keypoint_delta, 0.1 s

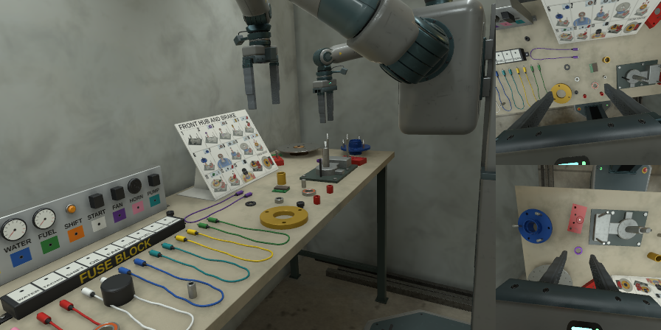R 325 201 1511, 1 100 0, -65 1 -76, 56. L 45 76 1082, 0 100 0, 56 0 83, 128. Base. Camera 394, -2 24 97, 100 9 0

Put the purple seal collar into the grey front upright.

R481561514497501502497500502 L472500446498501499498498499 B500500500
